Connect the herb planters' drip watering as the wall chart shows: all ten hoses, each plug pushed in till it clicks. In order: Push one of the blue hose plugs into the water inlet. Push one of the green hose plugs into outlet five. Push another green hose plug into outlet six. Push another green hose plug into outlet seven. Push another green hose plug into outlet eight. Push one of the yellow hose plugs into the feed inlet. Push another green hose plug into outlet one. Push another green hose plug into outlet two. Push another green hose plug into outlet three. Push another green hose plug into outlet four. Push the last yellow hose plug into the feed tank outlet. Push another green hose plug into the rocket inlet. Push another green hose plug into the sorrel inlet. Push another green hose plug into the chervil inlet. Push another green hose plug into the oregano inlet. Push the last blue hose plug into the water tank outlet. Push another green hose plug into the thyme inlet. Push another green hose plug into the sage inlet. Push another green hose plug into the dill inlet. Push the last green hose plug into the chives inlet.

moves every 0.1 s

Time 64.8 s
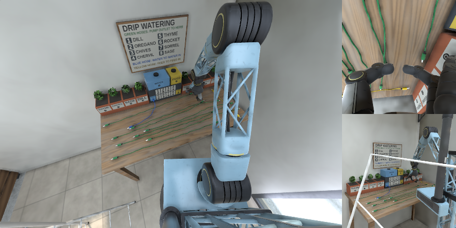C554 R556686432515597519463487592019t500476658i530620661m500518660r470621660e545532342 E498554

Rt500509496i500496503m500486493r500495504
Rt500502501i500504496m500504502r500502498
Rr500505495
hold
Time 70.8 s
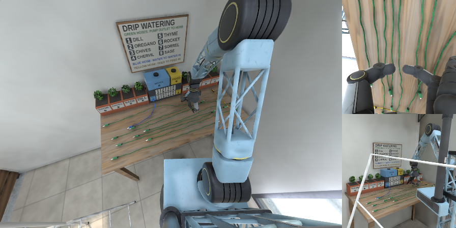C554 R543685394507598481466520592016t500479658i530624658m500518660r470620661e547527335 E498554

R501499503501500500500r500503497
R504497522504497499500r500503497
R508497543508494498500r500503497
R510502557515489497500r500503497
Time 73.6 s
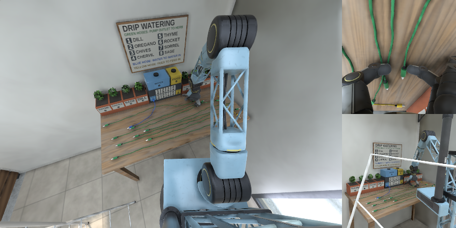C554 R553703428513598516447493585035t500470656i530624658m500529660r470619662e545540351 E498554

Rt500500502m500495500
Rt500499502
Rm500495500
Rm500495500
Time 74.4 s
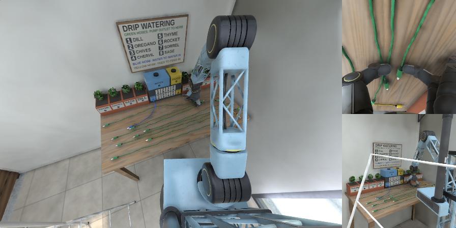C554 R553703428513598515447494585024t500470655i530623659m500518660r470619662e545540351 E498554

Rm500495500
Rm500495500
Rm500495500
Rm500495500
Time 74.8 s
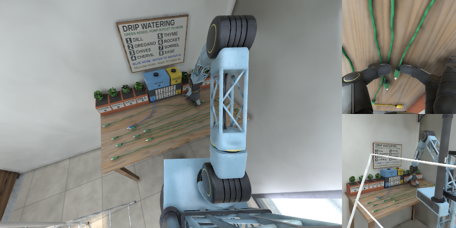C554 R553703428513598515447494584019t500470655i530622659m500512660r470619662e545540351 E498554

Rm500495500
Rm500495500
Rm500495500
Rm500495500
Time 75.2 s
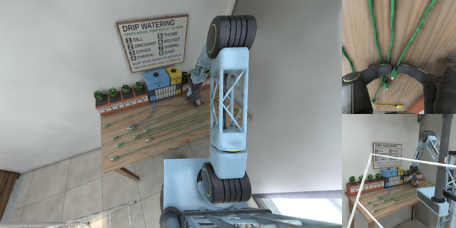C554 R553703428513598515447494584013t500470655i530622659m500506660r470619662e545540351 E498554

Rt500504502m500498499
Rt500508501i500499500m500494496r500503497
R499506501t500511499i500496503m500489493r500499500
Rt500502502i500503497m500500501r500506495
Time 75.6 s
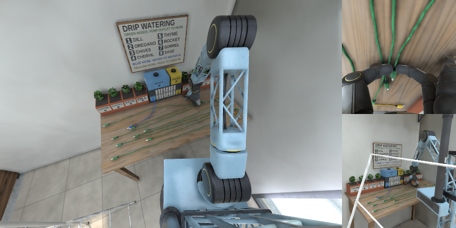C554 R553703428513598515447494585005t500474655i530617664m500502659r470616665e545540351 E498554

Rt500505501i500505495m500497499r500507494
Rt500508500i500503497m500492496r500504497
Rt500511498i500498502m500487492r500495504
Rt500512498i500495504r500492506
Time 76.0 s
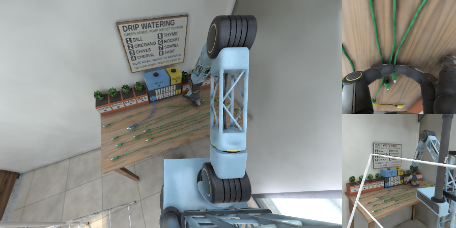C554 R553703428513598516447494584000t500476656i530616665m500499657r470619662e545540351 E498554

Ri500495504m500489493r500492506
Rt500509498i500494504m500492495r500492506
Rt500507500i500496503m500495498r500492505
Rt500504501i500499500m500498500r500497502
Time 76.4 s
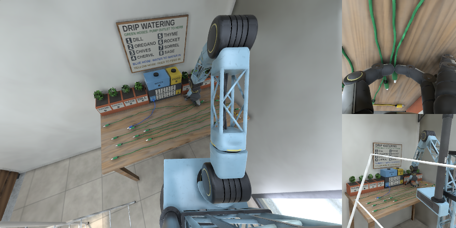C554 R553703429513598516447493584000t500477656i530613667m500500659r470608670e545540351 E498554

Ri500503498m500498499r500502498
Ri500504497r500503498
Rt500504500i500505496r500503498
Rr500502498
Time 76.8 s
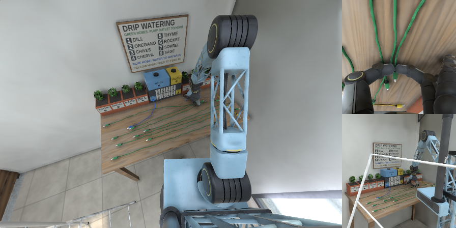C554 R553703428513598516447493584000t500478656i530615665m500501659r470611667e545540351 E498554

R498504501i500503498r500502498
R498492498501499501500m500496498
R497476493501496501500t500504500i500502498m500496497r500500501
R493457485502488502500t500505499m500495496r500498502
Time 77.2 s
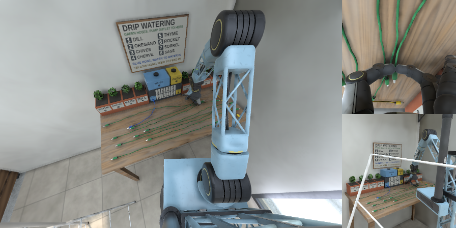C554 R552696426511598517444492582000t500479657i530617664m500501660r470614666e546537347 E498554

R484445479503480504500t500505499i500498502m500494496r500496503
R471449476503475505500t500506498i500494504m500493495r500500499
R457459475502472505500m500492495r500499500
R446475476501470506500t500506498m500491494r500497502
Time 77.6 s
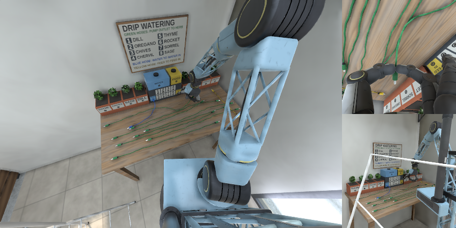C554 R538678417498597523419485556000t500480657i530611667m500501660r470611668e556523329 E498554

R442487479500469507500t500506497i500494503r500494504
R441499484500469507500t500507497i500493504m500490493r500493504
R440506488500469507500i500492504m500489492
R438513492499470508500t500508497i500494504m500488492r500495502
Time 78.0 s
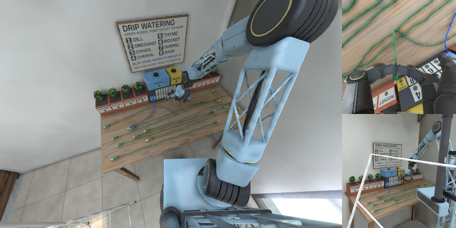C554 R514677410481596519404478517000t500480657i530604671m500502660r470603672e563523328 E498554

R439518496498470508500t500508496i500495503m500488491r500496502
R438524501497470507500t500509496i500495503m500487491r500495502e513539547
R437528506497470507500i500495502m500486490r500496502e494541549
R441532513497475506500i500496502r500496502e483543549
